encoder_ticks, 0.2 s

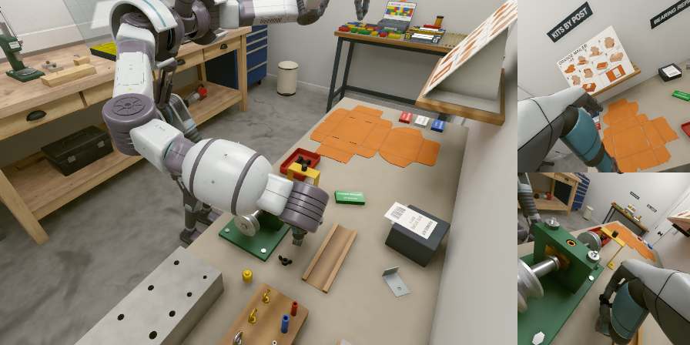R joints 95 54 -77 56 120 -82 -93, 774 -494 31, 1 0 -100, 2 100 0, 3, tips 24 40 133, 27 74 135, 9 54 80. L joints 110 43 -48 115 68 -112 57, 660 163 462, 0 0 -100, -100 0 0, 119, tips 22 14 152, 30 -130 154, 6 -130 154. Torso joints 480. Base. Camera 876 -1006 656, -32 71 -63, 91 42 0
3125,2668,1170,2685,3411,1110,984,3,24,40,133,27,74,135,9,54,80,3299,2533,1503,3351,2821,779,2697,119,22,14,152,30,-130,154,6,-130,154,480,0,0,2048

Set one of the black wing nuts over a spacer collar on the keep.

3166,2707,1157,2750,3421,1104,1039,0,24,43,132,28,70,134,9,56,78,3298,2533,1502,3352,2821,779,2698,119,22,14,152,30,-130,154,6,-130,154,481,0,0,2048
